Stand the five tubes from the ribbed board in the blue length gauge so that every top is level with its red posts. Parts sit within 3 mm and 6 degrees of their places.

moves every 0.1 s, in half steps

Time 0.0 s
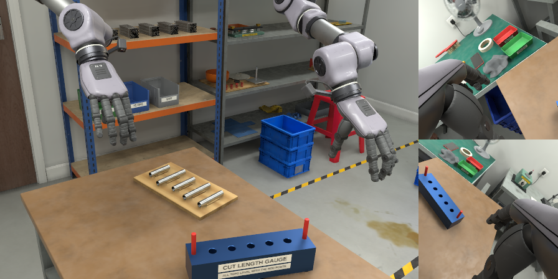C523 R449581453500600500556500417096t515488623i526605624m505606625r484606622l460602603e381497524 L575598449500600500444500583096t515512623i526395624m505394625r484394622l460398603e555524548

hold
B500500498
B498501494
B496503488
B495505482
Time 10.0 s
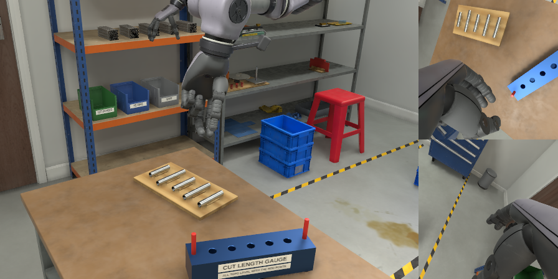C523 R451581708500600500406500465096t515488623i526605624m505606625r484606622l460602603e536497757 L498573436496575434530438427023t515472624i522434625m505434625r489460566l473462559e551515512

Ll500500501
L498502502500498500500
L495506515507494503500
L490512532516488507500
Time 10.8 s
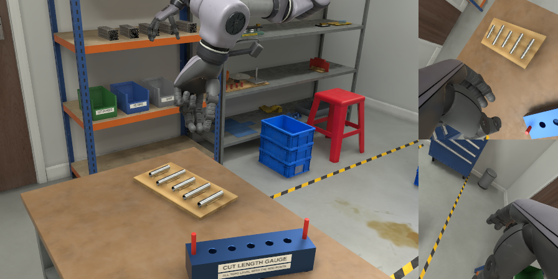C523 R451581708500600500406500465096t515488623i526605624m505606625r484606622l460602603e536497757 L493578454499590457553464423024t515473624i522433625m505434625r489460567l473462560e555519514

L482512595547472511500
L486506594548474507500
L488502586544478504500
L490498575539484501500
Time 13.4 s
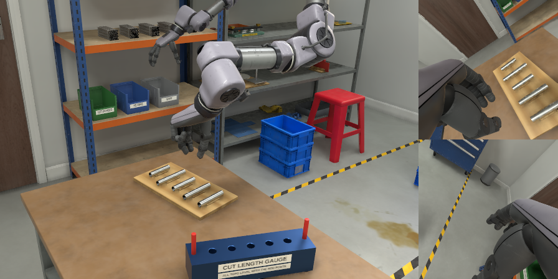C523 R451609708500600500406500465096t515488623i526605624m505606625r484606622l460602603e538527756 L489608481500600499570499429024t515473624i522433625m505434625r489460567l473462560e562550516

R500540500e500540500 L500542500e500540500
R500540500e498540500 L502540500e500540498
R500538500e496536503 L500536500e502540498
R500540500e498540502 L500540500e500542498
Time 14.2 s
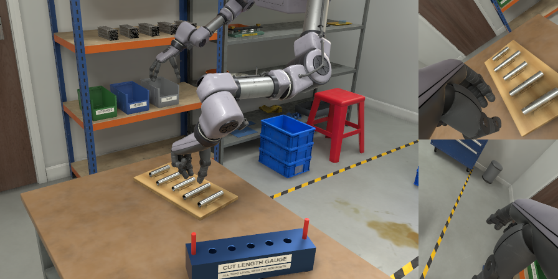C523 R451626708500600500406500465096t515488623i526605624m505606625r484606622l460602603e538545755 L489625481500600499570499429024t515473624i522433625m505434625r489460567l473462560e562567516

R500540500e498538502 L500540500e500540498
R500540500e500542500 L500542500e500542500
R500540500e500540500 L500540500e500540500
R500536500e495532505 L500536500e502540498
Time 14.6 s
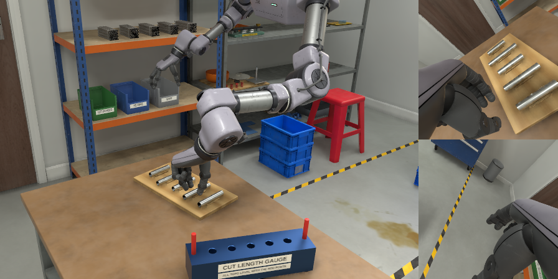C523 R451635708500600500406500465096t515488623i526605624m505606625r484606622l460602603e538553756 L489634481500600499570499429024t515473624i522433625m505434625r489460567l473462560e562575516

R500530500e486518513 L500530500e503540495
R500518500e486508511 L500518500e503528495
R500510500e493504505 L500510500e502514498
Re500502500
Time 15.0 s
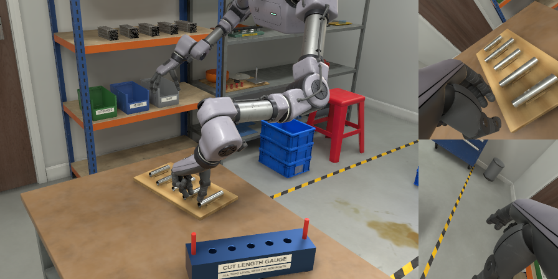C523 R451639708500600500406500465096t515488623i526605624m505606625r484606622l460602603e535556758 L489638481500600499570499429024t515473624i522433625m505434625r489460567l473462560e563581516

hold
R500500500
hold
L500500502
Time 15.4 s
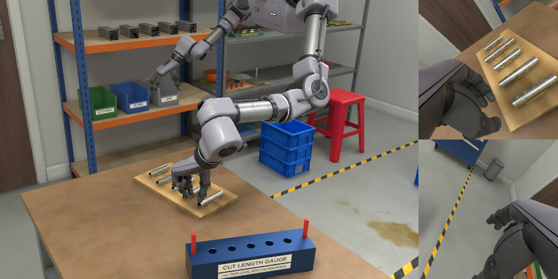C523 R451639708500600500406500465096t515488623i526605624m505606625r484606622l460602603e535556757 L489638481500600499570499429024t515473624i522433625m505434625r489460567l473462560e563581516

L510504519502498500500
L522510541
L527522548
L524530538502498502500
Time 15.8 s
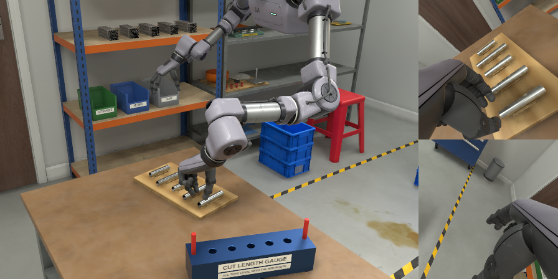C523 R451639708500600500406500465096t515488623i526605624m505606625r484606622l460602603e535556757 L493641489500600500571500430024t515473624i522433625m505434625r489460567l473462560e570584518

L517536525
L513536516
L508532509
L503522504
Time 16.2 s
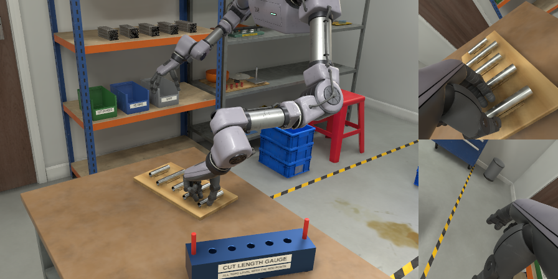C523 R451639708500600500406500465096t515488623i526605624m505606625r484606622l460602603e536556757 L495648492500600501572501430024t515473624i522433625m505434625r489460567l473462560e574587520

L500512500
hold
Lt499501500
hold
Lt499500500m500501500
Lt499496500i500504500m500505500
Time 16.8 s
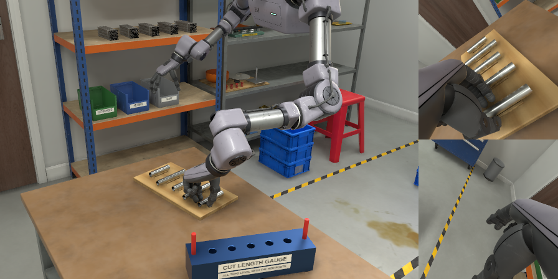C523 R451639708500600500406500465096t515488623i526605624m505606625r484606622l460602603e536556757 L495648492500600501572501430023t516472624i522433625m505434625r489460567l473462560e573587521

hold
Lt499496500i500505500m500505500
Lt499498500i500505500m500505500
Lt499501500i500505500m500505500
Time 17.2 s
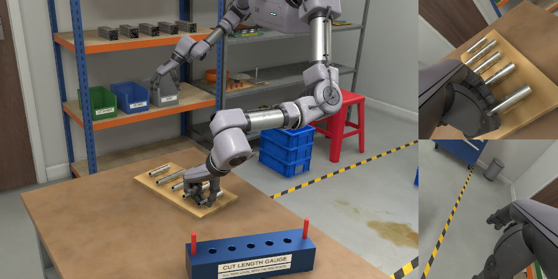C523 R451639708500600500406500465096t515488623i526605624m505606625r484606622l460602603e536556757 L495648492500600501572501430016t516471625i522439625m505441626r489460567l473462560e573587521

Li500501500m500505500
Lt500496499i500501499m500501499
Lt500490498i500503499m500502499r500500498l500500498
L500502500r500500497
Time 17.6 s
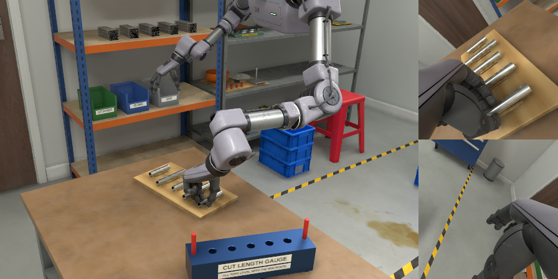C523 R451639708500600500406500465096t515488623i526605624m505606625r484606622l460602603e536556757 L495648492500600501572501430013t515470624i522440625m505442625r489460566l473462559e573587521

L500500502m500503498r500500497l500500497
L500498502496500503500i500504499m500504498r500500497
L502494502491500508500t501491498m500506498r500499498l500500498
L505490503487500515500t501490498i500504499m500506498r500499498l500499498
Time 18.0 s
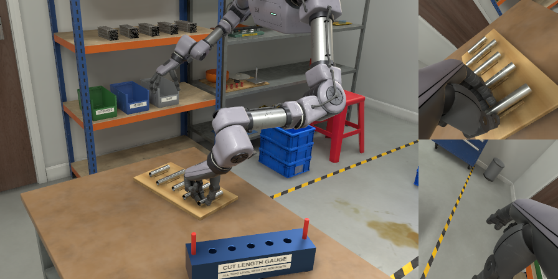C523 R451639708500600500406500465096t515488623i526605624m505606625r484606622l460602603e535556757 L495647492496600496572500430012t515468624i521441625m505442626r489459562l473462556e576587521

L507484507479500520500t501489497i500504499m500507497r500499498
L512478510471500528500t502488497i500506499m500507497r500499498l500499498
L515476515464500535500t502486496i499507498m500508496r500499498l500499498
L520474521459500542500
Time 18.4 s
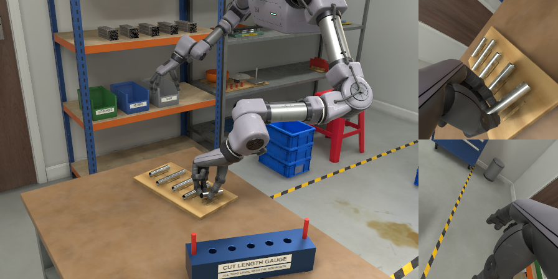C523 R451639708500600500406500465096t515488623i526605624m505606625r484606622l460602603e535556757 L497642494475593474572500430011t516468624i521442625m505443625r488458560l473461554e594585521

L523474524456500545500t501484495i499508497m500509496r500500498l500499498
L525476526454500547500t501483494r500500498
L528476527454500547500t501482494i499508497m500509496r500499498
L531474510467498529500t502481494i499509497m500510496r500499498l500500499
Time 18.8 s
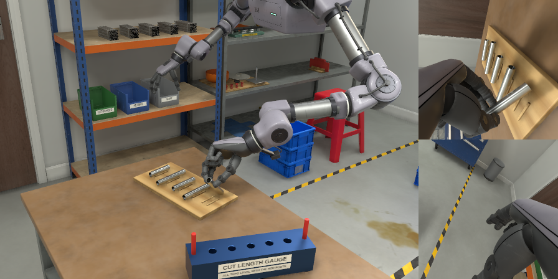C523 R451639708500600500406500465096t515488623i526605624m505606625r484606622l460602603e535556757 L502636498449568448572500430010t515468624i521442625m505443625r488458557l472460552e615581528

L530472488483494505500
L534476463492488489500
L546484453494482479500
L553492445492476477500
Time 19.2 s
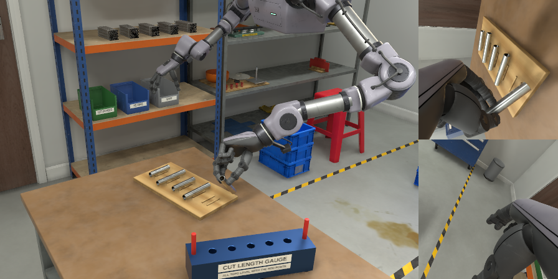C523 R451639708500600500406500465096t515488623i526605624m505606625r484606622l460602603e535556757 L511632490461569439578489438010t516468624i521442625m505443626r488457556l472460552e621572524

L555496438488472478500
L554496431484466481500
L555492424481464483500
L552486421476462490500
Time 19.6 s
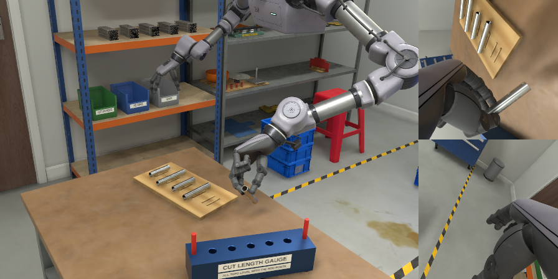C523 R451639708500600500406500465096t515488623i526605624m505606625r484606622l460602603e535556757 L523630475487564425587472460010t516468624i521442625m505443626r488457556l472460552e623562516

L548480420473462497500
L545474418470464504500
L541468417465466509500
L537464418462470515500
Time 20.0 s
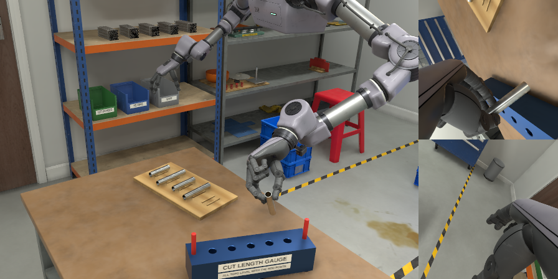C523 R451639708500600500406500465096t515488623i526605624m505606625r484606622l460602603e535556757 L533623457506546411595470491010t516468624i521442626m505443626r488457556l472460552e623556512

L534462420461474522500
L530470425466480523500
L526484436471488520500
L518502454480494512500
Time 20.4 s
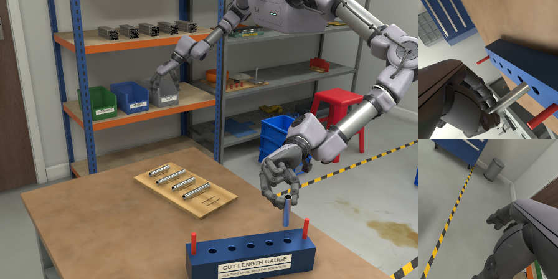C523 R451639708500600500406500465096t515488623i526605624m505606625r484606622l460602603e536556757 L540617442512525404598484508010t516468624i521442625m505443626r488457556l472460552e622556511

L513516471491496506500
L507514484
L501506494
hold
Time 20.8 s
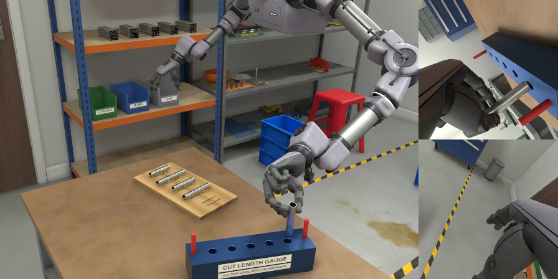C523 R451639708500600500406500465096t515488623i526605624m505606625r484606622l460602603e536556757 L541620439513523404599486510010t516468624i521442625m505443626r488457556l472460552e621561514

hold
L495506493497504494500
L491510485496506489500
L491510485498504490500
